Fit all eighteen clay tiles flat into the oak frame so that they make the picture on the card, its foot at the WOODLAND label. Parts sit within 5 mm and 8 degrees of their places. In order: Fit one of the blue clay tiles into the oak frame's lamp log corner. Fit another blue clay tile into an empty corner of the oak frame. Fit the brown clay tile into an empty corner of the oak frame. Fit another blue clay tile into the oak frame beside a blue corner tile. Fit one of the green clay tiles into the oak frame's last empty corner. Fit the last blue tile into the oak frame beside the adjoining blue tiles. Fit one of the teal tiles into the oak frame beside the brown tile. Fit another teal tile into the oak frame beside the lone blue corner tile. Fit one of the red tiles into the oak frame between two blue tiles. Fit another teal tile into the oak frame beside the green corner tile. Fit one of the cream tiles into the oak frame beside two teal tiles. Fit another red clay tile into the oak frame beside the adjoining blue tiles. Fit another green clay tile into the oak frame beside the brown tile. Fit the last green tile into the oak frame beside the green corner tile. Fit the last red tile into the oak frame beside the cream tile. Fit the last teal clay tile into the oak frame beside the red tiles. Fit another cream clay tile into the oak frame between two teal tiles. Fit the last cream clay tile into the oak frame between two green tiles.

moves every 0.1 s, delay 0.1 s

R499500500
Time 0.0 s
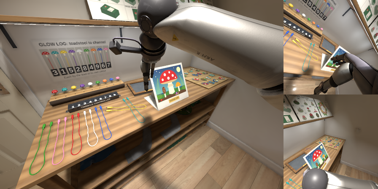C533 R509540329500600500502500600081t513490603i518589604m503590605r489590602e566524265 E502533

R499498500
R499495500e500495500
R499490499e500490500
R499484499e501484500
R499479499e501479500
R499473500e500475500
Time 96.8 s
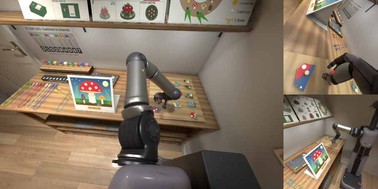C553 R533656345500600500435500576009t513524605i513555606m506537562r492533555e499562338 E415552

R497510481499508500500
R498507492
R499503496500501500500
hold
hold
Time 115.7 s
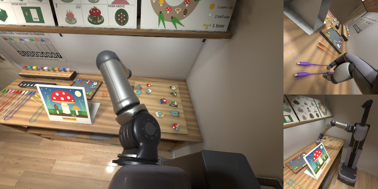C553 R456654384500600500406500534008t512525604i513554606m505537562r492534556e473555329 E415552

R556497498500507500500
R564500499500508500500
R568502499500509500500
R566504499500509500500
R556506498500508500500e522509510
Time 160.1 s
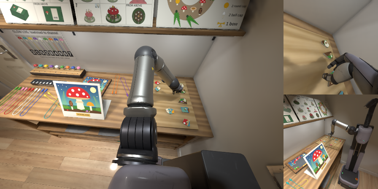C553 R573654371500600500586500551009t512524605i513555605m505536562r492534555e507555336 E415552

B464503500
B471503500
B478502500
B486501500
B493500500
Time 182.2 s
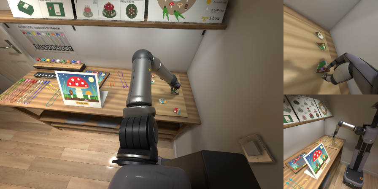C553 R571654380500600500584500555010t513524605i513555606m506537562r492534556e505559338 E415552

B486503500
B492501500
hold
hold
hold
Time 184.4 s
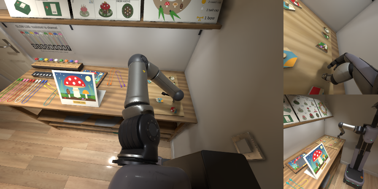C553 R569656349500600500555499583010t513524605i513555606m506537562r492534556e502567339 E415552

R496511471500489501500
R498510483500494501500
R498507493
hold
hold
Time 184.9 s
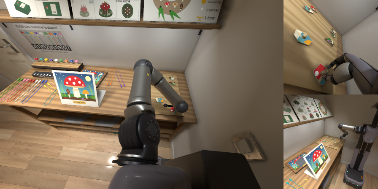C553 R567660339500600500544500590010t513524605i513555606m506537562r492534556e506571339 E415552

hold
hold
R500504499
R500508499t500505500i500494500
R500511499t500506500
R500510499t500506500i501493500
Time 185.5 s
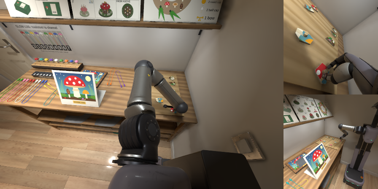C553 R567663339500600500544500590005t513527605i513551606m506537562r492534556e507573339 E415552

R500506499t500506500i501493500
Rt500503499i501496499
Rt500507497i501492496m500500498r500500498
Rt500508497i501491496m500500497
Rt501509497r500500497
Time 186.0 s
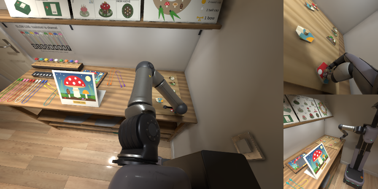C553 R568664339500600500544500590002t512528605i513548606m506537561r492534554e508574339 E415552

R499499499m500500497
R499491499t501508498r500500498
R499483500
R500474506500503500500m500500497r500500498
R502472514500507500500
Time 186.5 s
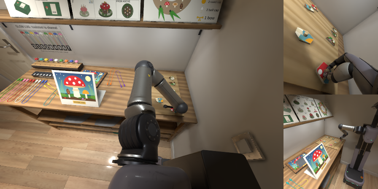C553 R568660340500600500544500590002t513529605i513549606m506537557r492534551e506572339 E415552

R503476531500515500500r500500498e480474498
R503482546500523500500
R499490562500532500500
R493495570500536500500m500500499r500501499
R484497566500535499500
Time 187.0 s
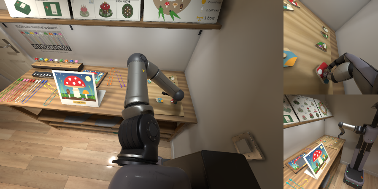C553 R568654359499600500571501570002t513529605i513549606m506537555r492534549e498561338 E415552

R478497556500531499500
R475496548500528498500
R467497545501529498500e523479494
R455497545501534498500e513495499
R440499538500538500500e492510503
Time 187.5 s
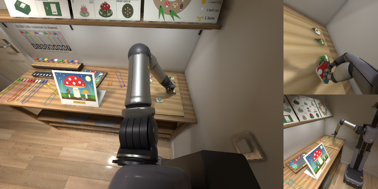C553 R557653381501600501594499533002t513529605i513549606m506537555r492535549e502552336 E415552

R428502530499539501500
R431505519499535501500
R443506511499529500500
R462505504500520500500
R479505501500512500500
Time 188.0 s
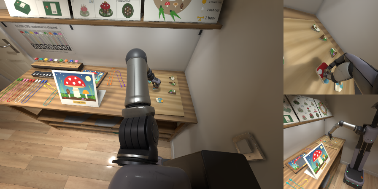C553 R532655390500600500599500486002t513529605i513549606m506537555r492535549e499560337 E415552

R490504499
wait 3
R500499499
hold
hold
B504499500
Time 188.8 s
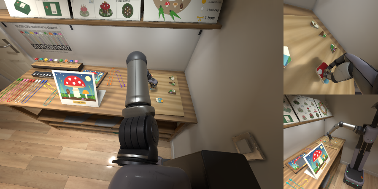C553 R529656390500600500598500482002t513529605i513549606m506537555r492535549e499561338 E415552

B510498500
B518496500
B524495500
Rt502508498 B531494500
B537493500
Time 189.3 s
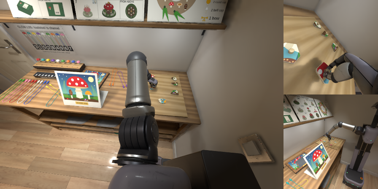C553 R529656390500600500598500482002t513529605i513549606m506537555r492535549e499561338 E415552

B543492500
B548490500
B554489500
B558488501
B563488501
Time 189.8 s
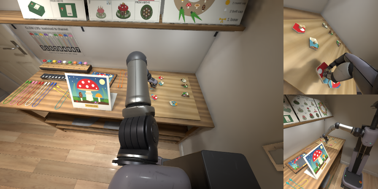C553 R529656390500600500598500482002t514529605i513549606m506537555r492535549e499561338 E415552

B566487500
B570486500
B572486500
B574486500
B575485500
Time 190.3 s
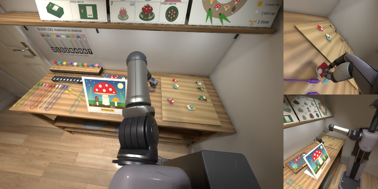C553 R529656390500600500598500482002t514529605i513549606m506537555r492535549e499561338 E415552

B576484501
B577484501
B576485500
B575485500
B573486500
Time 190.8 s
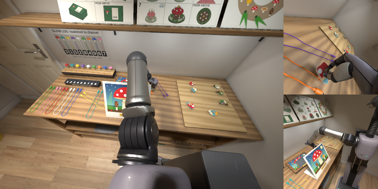C553 R529656390500600500598500482002t514529605i513549606m506537555r492535549e500561338 E415552

B571486500
B568487500
B565487501
B561488501
B556489500
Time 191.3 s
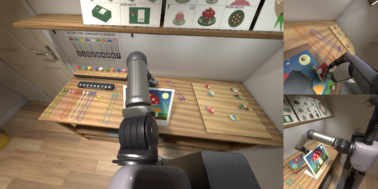C553 R529656390500600500598500482002t514529605i513549606m506537555r492535549e500561338 E415552

Rt500508497 B551490500
B546491500
B540492500
B534493500
B528494500
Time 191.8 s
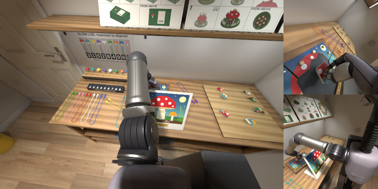C553 R530656390500600500598500482002t513529604i513549606m506537555r492535549e500561338 E415552

B521496500
B514497500
B507498500
hold
hold
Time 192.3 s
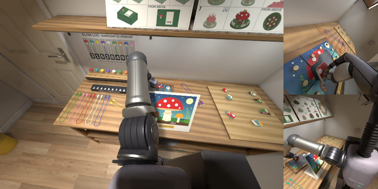C553 R529656390500600500598500482002t513529604i513549606m506537555r492535549e500561338 E415552

hold
hold
hold
R502504502500498499500
R505508505501496498500
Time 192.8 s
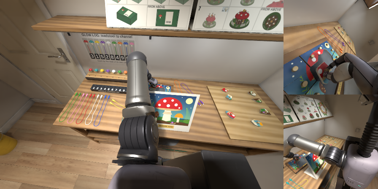C553 R529656390500600500598500482002t513529604i513549606m506537555r492535549e499562338 E415552

R506511505
R503511503
R501509500
R500506499
R499505499
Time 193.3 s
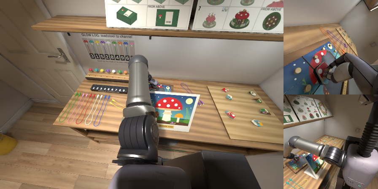C553 R531661392502600501599498485002t513529604i513549606m506537555r492535549e501566339 E415552

R499506499
R498506500
R498504501
R497502501t500507498
R497502500t500505499i501494498
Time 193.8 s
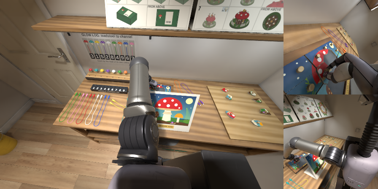C553 R530663392502600501599498485002t513529604i513549606m506537555r492535549e502568339 E415552

Rt500502499i500498499
R499501500t500499500i500501500
R499501500t500498500i500502500
Rt500497500i499503500
Rt500496500i499504500
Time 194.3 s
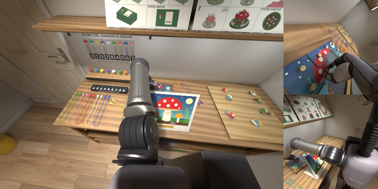C553 R530664393502600501599498485005t513527604i513551606m506537555r492535549e502569339 E415552

hold
Ri499504500
Rt501498500i500503500
R500495498
R500487498i500502500
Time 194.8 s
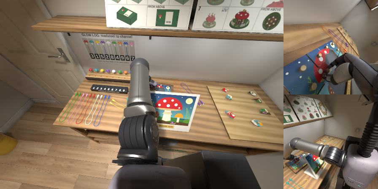C553 R530664393502600501599498485010t514523604i513555606m506537554r492535549e502569339 E415552

R500478499t500499500m500500501r500500501
R499473499500500500500t499501500i500500499m500501503r500499504
R499474499i500499500m500500504r500499505
R500479499499500501500m500501503r500499504
R500486499m500498504r500500503
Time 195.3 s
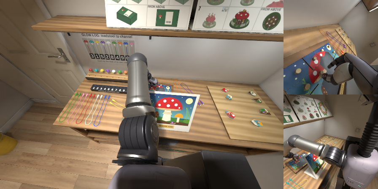C553 R530655393501600501599499485010t513524604i513556605m506538558r492534553e499562338 E415552

R500492499499500501500i500499500m500499503
Rm499499503
hold
hold
hold
B498500500
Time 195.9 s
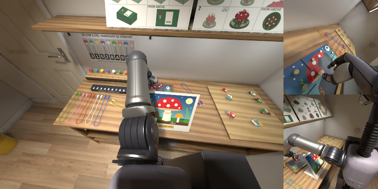C553 R530653392500600500599500485009t513524604i513555606m505536562r492534555e499560338 E415552

B491500500
B481500500
B471500499
R504499499500500501500 B462500499
B453499499
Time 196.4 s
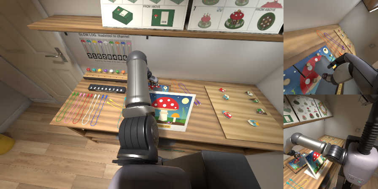C553 R530653392501600500599499485009t513524604i513555606m505536562r492534555e500560338 E415552

R501499499 B445499499
B439500498
B434500498
B430500498
B427499498
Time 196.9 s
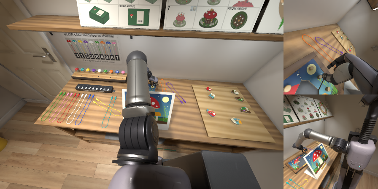C553 R530653393500600500599500485009t513524604i513555606m505536562r492534555e500560338 E415552

B426500498
B427499498
B430500498
B433499498
B438500499
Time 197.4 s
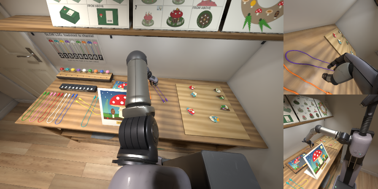C553 R530653393500600500599500485009t513524604i513555606m505536562r492534555e499561338 E415552

B444499499
B452500499
B460500499
B470500499
B480500499
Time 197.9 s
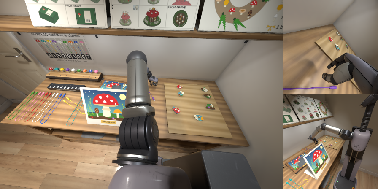C553 R529653393500600500599500485009t513524604i513555606m505536562r492534555e498561338 E415552

B490500499
hold
hold
hold
hold
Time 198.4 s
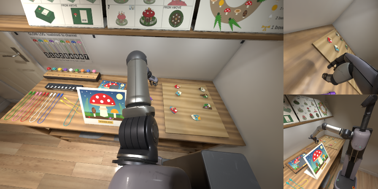C553 R530653393500600500599500485009t513524604i513555606m505536562r492534555e500560338 E415552

hold
hold
hold
R499500499
R500501498
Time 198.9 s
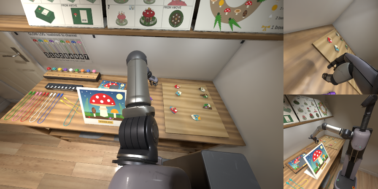C553 R530653393500600500599500485009t513524604i513555606m505536562r492534555e499561338 E415552

R504502493
R509502485
R518501472
R527501458
R538500444500501500500
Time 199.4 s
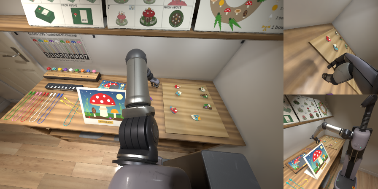C553 R535655385500600500599500485009t513524604i513555606m505536562r492534555e498556337 E415552

R544499434
R548499429
R548500427500501500500
R548502428
R545504431
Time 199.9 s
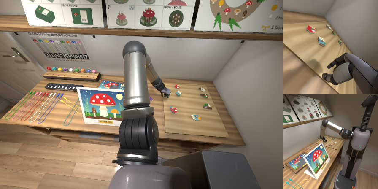C553 R554655358500600500599500484009t513524604i513555606m505536562r492534555e498549334 E415552

R539507441499501499500
R530509453
R519511470500501500500
R511510483500501500500
R504507492
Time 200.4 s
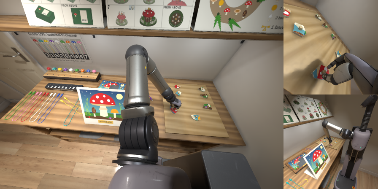C553 R567659340500600500599500483009t513524604i513555606m505536562r492534555e500555336 E415552

hold
hold
hold
R499505500
R499509500t499503500i500495500
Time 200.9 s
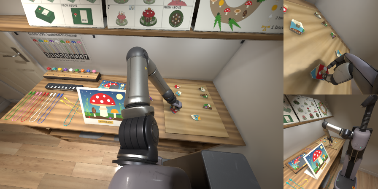C553 R567660339500600500599500483009t513524604i513555606m505536562r492534555e500556337 E415552

R499512500t500504500
R499510499t500504500i501494500
R499506499t500504500i501494500
Rt500504500
Rt500502499i500496498
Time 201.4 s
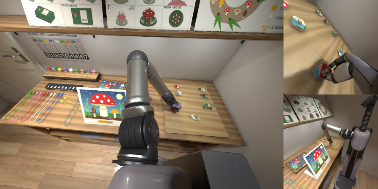C553 R567664339500600500599500483003t513528605i513549606m505536562r492534555e500560338 E415552

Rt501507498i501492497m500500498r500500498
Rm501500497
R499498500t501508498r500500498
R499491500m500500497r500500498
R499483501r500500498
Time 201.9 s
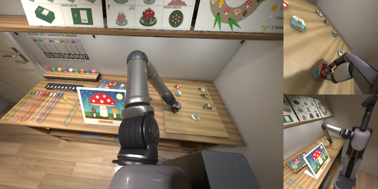C553 R567664339500600500599500483002t513528604i513548606m506536559r492534553e500560338 E415552

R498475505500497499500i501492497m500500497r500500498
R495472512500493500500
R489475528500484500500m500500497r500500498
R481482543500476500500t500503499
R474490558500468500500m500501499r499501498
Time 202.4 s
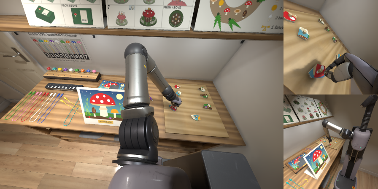C553 R564654348500600500600500498000t513533603i514543604m505537555r492534550e497551335 E415552

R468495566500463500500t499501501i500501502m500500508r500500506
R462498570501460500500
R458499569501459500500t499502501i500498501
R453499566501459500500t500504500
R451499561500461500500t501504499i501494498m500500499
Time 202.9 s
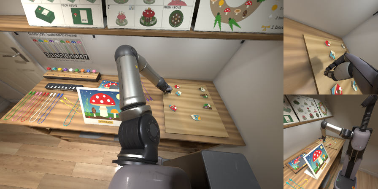C553 R549653375500600500586500551000t512533605i514543605m505537563r492534555e487554334 E415552

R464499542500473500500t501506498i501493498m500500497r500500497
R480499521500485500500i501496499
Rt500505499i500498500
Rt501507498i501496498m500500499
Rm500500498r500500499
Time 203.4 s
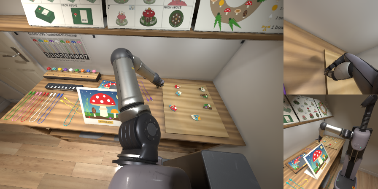C553 R540653386500600500571500570000t512533605i514542605m505537560r492534553e485556334 E415552

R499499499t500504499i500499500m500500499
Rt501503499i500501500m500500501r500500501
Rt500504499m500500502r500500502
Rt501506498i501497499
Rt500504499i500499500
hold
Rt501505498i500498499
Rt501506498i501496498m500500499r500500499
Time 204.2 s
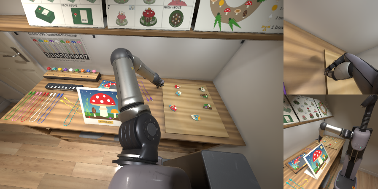C553 R540653386500600500571500570000t512534605i514543605m505537560r492534554e485556334 E415552

R500500499t501503499i501498499m500500499
Rt500496500i499505501m500500501r500500501
Rt501490500i499511501m500500503
Rt500489500i498512500r500500502
Rt500492500i499508499
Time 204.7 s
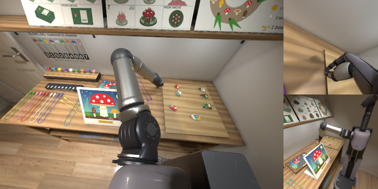C553 R540653386500600500571500570002t512529604i514550606m505537562r492534555e485556334 E415552

hold
Ri499501500
hold
R502500495500502500500
R505500490500505500500
R511500480500512500500t500501500
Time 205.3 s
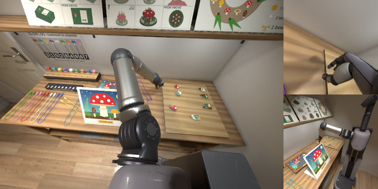C553 R540653386500600500572500569010t512523604i513555606m505537563r492534555e485556334 E415552

R518499470500519500500
R525499459500526500500
R531499450500531500500
R535500445500535500500
R536501442500536500500
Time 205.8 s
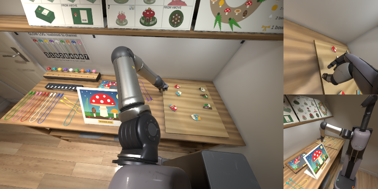C553 R549653372500600500590500544010t512524604i513555606m505537563r492534555e488553334 E415552

R536502443500536500500
R535503444500535500500
R530506451500531500500
R524508459499526500500
R516509472499517499500
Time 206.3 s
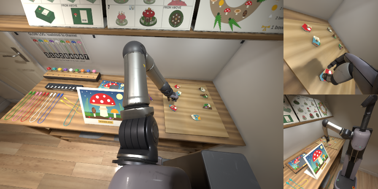C553 R564655350499600501600501495010t512524604i513555606m505537563r492534555e501550335 E415552

R509508483499510499500
R504505492
hold
hold
hold
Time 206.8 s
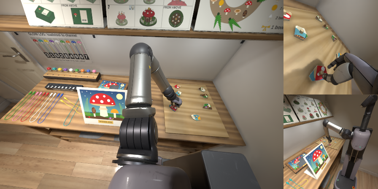C553 R568658344500600500599500483010t512524604i513555606m505537563r492534555e504552335 E415552

R499505500501500500500
R499511500
R499514500
R499513499t500504500i500496500
R499511499i500495500
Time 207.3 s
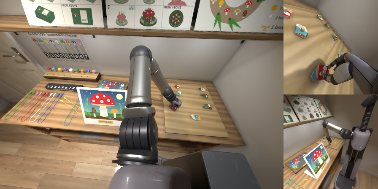C553 R567662344500600500599500483008t512525604i513555606m505537563r492534555e503556337 E415552

R499509499t500504500i501495500
R499506499t500504500i501495500
Rt500504500i501495500
Rt500501499i500498499
Rt501505498i501494498m500500499r500500499
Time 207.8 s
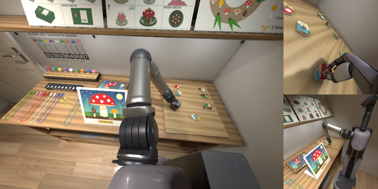C553 R568664344500600500599500483003t512528604i513550606m505537563r492534555e503558338 E415552

Rt501507498i501492497m500500497r500500497
R499498499t501507498
R499491499m500500497e499493498
R499483500m500500497r500500498e499485496
R497475505500497500500r500500498e497479494
R494472513500493500500
